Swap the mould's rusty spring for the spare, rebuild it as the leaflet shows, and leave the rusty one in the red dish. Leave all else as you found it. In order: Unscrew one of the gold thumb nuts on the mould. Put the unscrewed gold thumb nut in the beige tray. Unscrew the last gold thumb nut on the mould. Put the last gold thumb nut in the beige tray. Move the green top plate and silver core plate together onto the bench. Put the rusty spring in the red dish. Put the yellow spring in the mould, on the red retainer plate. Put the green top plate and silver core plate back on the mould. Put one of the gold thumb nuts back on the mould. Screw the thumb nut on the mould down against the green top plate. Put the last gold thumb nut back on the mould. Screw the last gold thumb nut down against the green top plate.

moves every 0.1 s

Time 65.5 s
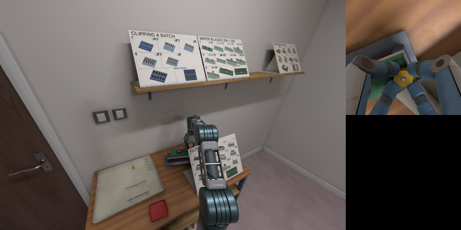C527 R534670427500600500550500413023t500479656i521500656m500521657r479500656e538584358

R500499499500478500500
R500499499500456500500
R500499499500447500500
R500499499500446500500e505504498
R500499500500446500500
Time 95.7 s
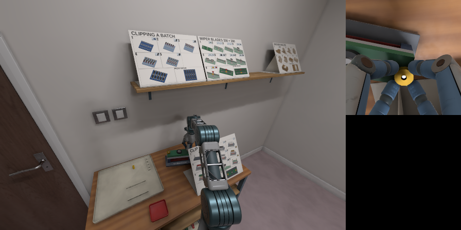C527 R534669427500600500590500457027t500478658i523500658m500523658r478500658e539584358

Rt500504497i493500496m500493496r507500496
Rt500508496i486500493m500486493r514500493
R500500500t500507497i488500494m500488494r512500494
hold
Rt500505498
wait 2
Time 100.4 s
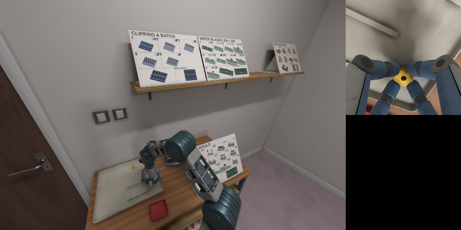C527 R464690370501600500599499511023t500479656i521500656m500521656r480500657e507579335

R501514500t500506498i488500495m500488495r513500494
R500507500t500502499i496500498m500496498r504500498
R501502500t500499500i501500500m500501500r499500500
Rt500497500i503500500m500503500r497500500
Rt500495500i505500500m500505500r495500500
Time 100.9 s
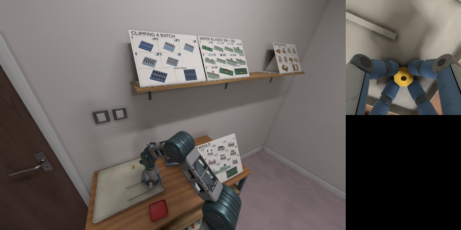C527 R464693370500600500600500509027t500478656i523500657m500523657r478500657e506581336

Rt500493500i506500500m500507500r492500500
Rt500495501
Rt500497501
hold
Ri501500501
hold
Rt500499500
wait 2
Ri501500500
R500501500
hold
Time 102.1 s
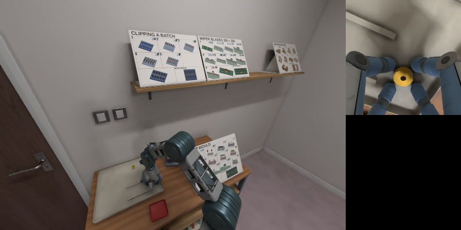C527 R465694370500600500600500509041t500470657i529500657m500530657r470500657e506581336

hold
R500492500t500502499i496500498m500496499r504500499
R500481502500502500500t500506498i490500496m500490497r510500497
R504471508500508500500t500510496i484500493m500485494r515500494
R509467517500514500500t500498501i504500501m500503501r497500501
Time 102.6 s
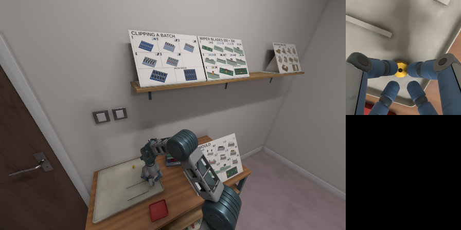C527 R465686372500600500600500504027t500476655i521500654m500522654r478500654e509578334

R516467530500520500500r492500503
R520469540500526500500i511500505m500510504
R523471545499530500500i505500502
R524473547500532500500
R524474547500532499500
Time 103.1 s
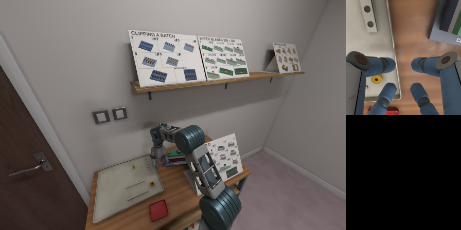C527 R477669395500600500587500451040t500470657i530500657m500530657r471500657e516575340

R524475546500532499500
R523476546500530500500e506510521
R522478544501527500500
R520486538501521500500
R515497529500515499500
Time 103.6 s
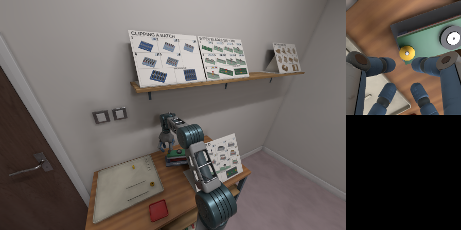C527 R488658416500600500557500418040t500470657i530500657m500530657r471500657e518580351

R509507519500510499500e494506513
R504511510501506500500e492497506
R501508503501503500500e494495501
R500503500
hold
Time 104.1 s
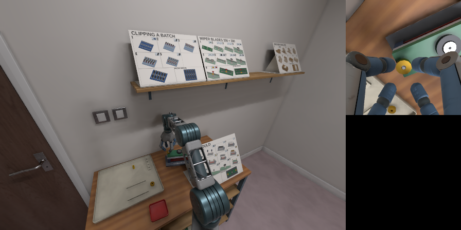C527 R491661421500600500547500412040t500470657i530500657m500530657r471500657e516581355

hold
R500507500
R501515500
R501517500
R500515500
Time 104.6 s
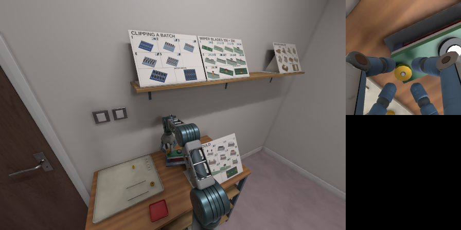C527 R491666421500600500547500412040t500470657i530500657m500530657r471500657e516582356

R499512499
R500509500t500505500i494500500m500494500r505500500
R500504500t500501500i498500500m500498500r501500500
R500501500t500504498i492500497m500492497r507500497
Rt500504500i495500500m500495500r504500500
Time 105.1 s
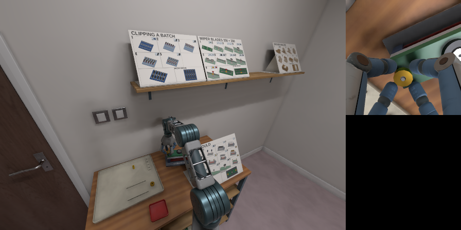C527 R491670421500600500547500412031t500474656i525500656m500524656r475500656e516583357

Rt500503501i497500501
Rt500502501i498500501m500498501
Rt500504501i497500501m500502501r503500501
Rt500501500i499500500m500499500r501500500
Rt500504498i493500497m500492497r507500497
Rt500508495i486500493m500484493r514500493
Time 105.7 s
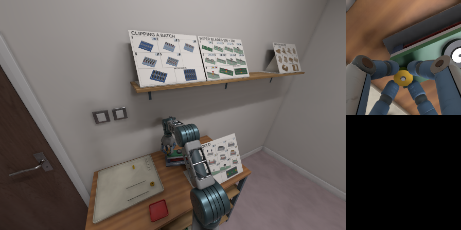C527 R491670421500600500547500412025t500478657i521500657m500522658r478500657e516583357

Rt500511494i483500491m500482491r517500491
hold
Rt500509496
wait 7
R500498500500475500500
R499498500500450500500
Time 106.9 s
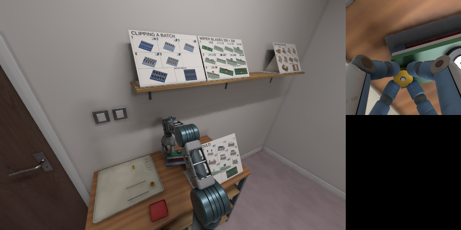C527 R491670421500600500567500426022t500479656i520500657m500521657r479500656e516583357

R499499500500441500500
R500499500500440500500
R500498500500440500500
R500498500500440500500e505506500
R500499500500440500500
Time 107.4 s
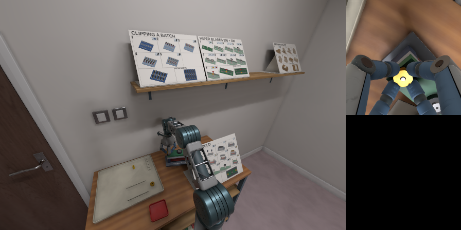C527 R491670421501600500596499527022t500479656i520500657m500521657r479500656e517585357

R500499500499440501500
R500499500499440500500
R500498500500440500500
R500498500500440500500
R500499500500440500500e503505500
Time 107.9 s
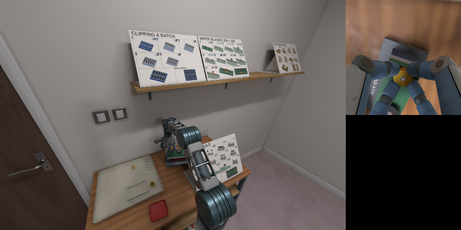C527 R491670421500600500518500598022t500479656i520500657m500521657r479500656e518586357

R500499500500440500500
R500498500500440500500
R500499500499440500500
R501499501500440500500
R500498501500440500500e502507501
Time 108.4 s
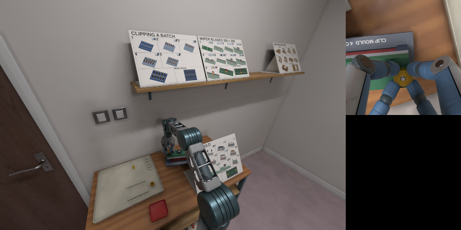C527 R491671421500600500427500568022t500479656i520500657m500520657r479500656e519588357

R500498501500440500500i484499492r515499493
R500499501500440500500i484499492r515499493
R500499501501441500500i484499492r515499493
R500498501501440500500i484499492r515499493
R500498501500440500500i484499491r515499492e501504500
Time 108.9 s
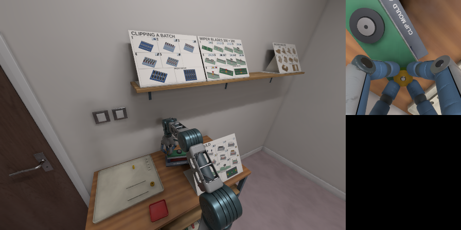C527 R491670421500600500411500454022t500479656i520500657m500521657r479500656e520590357

R500499501500440500500t500508496i484499491r515498492
R500499501501445500500t500506497i487499494m500487494r512499494
R499498501501467500500t500502499i496500498m500496498r504500498
R499498501500495500500t500499500i501500500m500501500r499500500
R499499500500524500500t500497500i503500500m500503500r497500500
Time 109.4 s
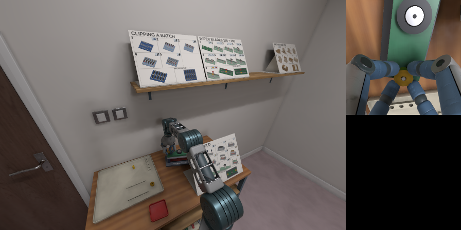C527 R491670421500600500449500414026t500478656i523500657m500523657r478500657e520591357

R500499500500545500500t500495500i504500500m500504500r495500500e500500500
R500500500500555500500t500492501i507500500m500507500r493500501
R500501500500557500500t500495501i507500500
R500500499500556500500i504500500m500504500
R500499500500556500500t500499500e500499500
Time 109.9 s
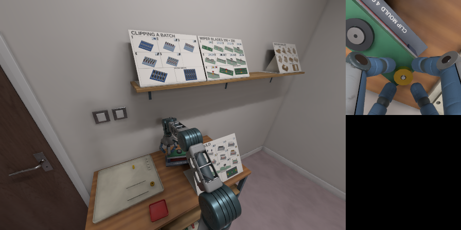C527 R491670421500600500400500497040t500471657i530500657m500530657r471500657e520589356

R500500500500556500500
R500501500500556500500
R500500500500556500500
R500500500500556500500
R500500500500556500500e499499500
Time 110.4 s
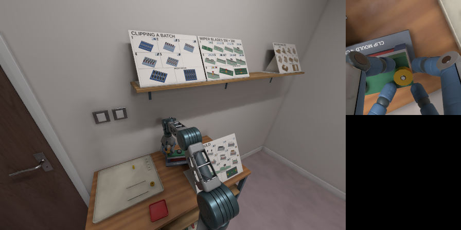C527 R490670421501600500447500585041t500470657i530500657m500530657r471500657e518588357

R500499500500556500500
R501499500500556501500
R500500500500556501500
R500501499500556500500
R500500500500556500500e499498500
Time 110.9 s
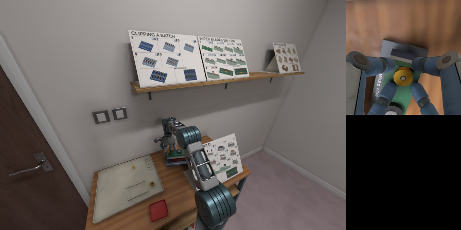C527 R491670421500600500547500588041t500470657i530500657m500530657r471500657e518586357

R500499500500556500500
R501499500500556500500
R500500500500556500500
R499500500500556500500e499499500
R500500500501556500500
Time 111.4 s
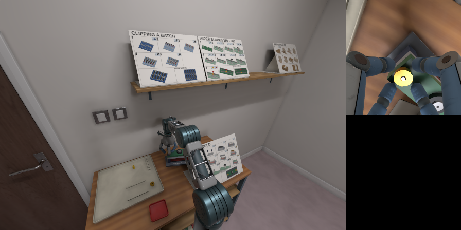C527 R491670421500600500600500504041t500470657i530500657m500530657r471500657e517585357

R501500500501556500500t500504500i496500500m500495500r505500500
R499500500500556500500
R499500500500552500500t500509500i490500500m500490500r505500500
R500500500500533500500t500504500i496500500m500495500r505500500
Rt500504500i496500500m500495500r505500500
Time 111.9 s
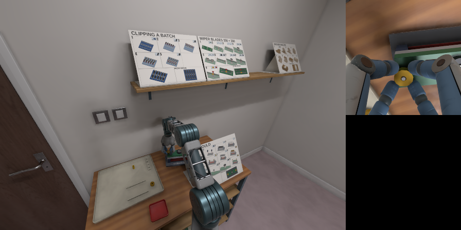C527 R491670421500600500571500430028t500477657i523500657m500524658r476500658e515583357

Ri497500499m500496498r503500499
Rt500505498i492500497m500490496r508500496
Rt500508496i487500494m500486493r513500493
Ri488500494r512500494
Ri489500495
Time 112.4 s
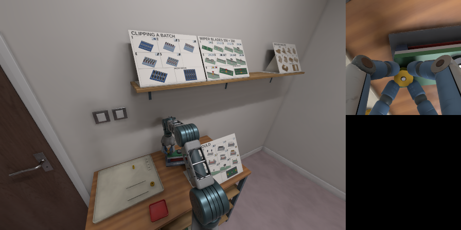C527 R491670421500600500572500430024t500479657i521500657m500522657r478500657e515583357

hold
hold
R500499500500476500500e504504500
R500499499500451500500
R500499499500441500500i489500495m500486494r512500495
R500499499500440500500t500508496i487500494m500485493r514500493
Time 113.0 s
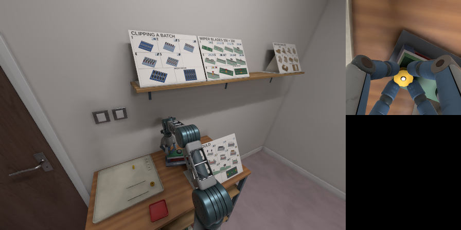C527 R490670421500600500598500480024t500479657i521500657m500522657r478500657e516584357

R500499500500440500500t500510496i485500493m500483492r515500493
R501499500500440500500t500510495i484500492m500482491r516500492e504506501
R501499500500440500500
R501499500500440500500
R501499500499440500500
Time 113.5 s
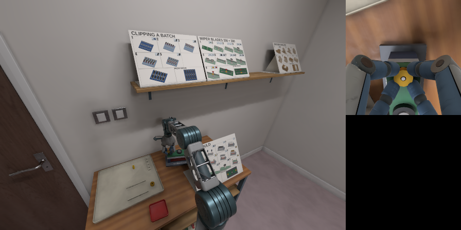C527 R491670421500600500552500585023t500479656i521500657m500521657r478500657e518586356

R501499500499440500500
R501499500500440500500e503505500
R501499500500440500500
R501499500500440500500
R501499500500440500500
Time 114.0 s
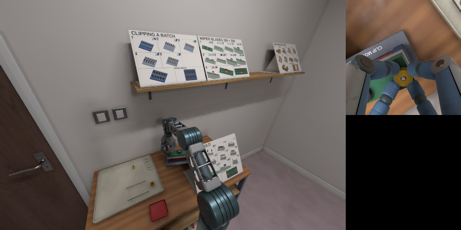C527 R491670421500600500446500584023t500479656i521500657m500521657r478500657e519587356

R501499500500440500500e502505501
R501499500500440499500
R500499500500440499500
R500499500500441500500
R500499500500440500500e502505500
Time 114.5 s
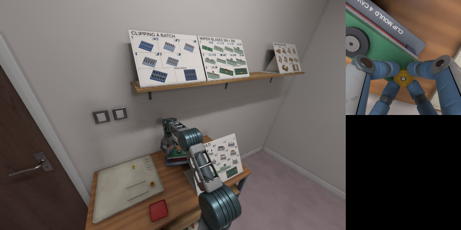C527 R491670421500600500401500489023t500479656i521500657m500521657r478500657e520589356

R500499500500440500500
R500499500500440500500
R500499500500440500500
R500499500500440500500
R500499500501444500500t500507497i488500495m500487494r512500495e501504499
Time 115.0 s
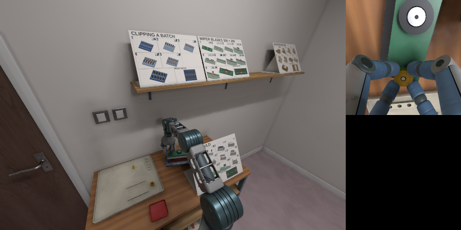C527 R491670421500600500465500406023t500479656i521500657m500521657r478500657e520591357

R500499500501467500500t500502499i496500498m500495498r504500498
R500499500500495500500t500499500i501500500m500501500r499500500
R500499500500525500500t500497500i503500500m500503500r497500500
R500499500500548500500t500495500i505500500m500505500r495500500
R500500499500558500500t500493500i507500500m500507500r494500500
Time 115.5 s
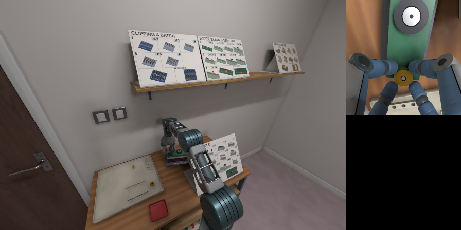C527 R491669421500600500449500414031t500475657i524500657m500525658r475500657e520590356

R499501500500560500500t500495501e499498500
R500500500500560500500m500503500
R500499500500559500500
R500500500500559500500e499498500
R499500500500560500500
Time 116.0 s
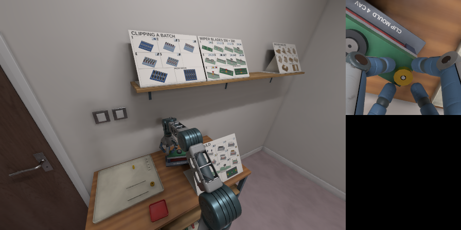C527 R491670421500600500402500518041t500470657i530500657m500530658r470500657e520589356

R501500500500560500500
R500500500500559500500e499500501
R500500499500559500500
R500500499500559500500
R500500500500559501500
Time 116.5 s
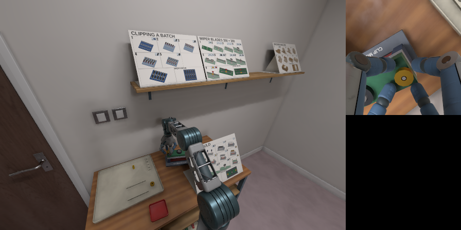C527 R491670421501600500472500596041t500470657i530500657m500530658r470500657e518588356

R500500501500560501500
R501500500500560500500
R500499500500559500500e499499501
R499499500500559500500
R501500500500560500500
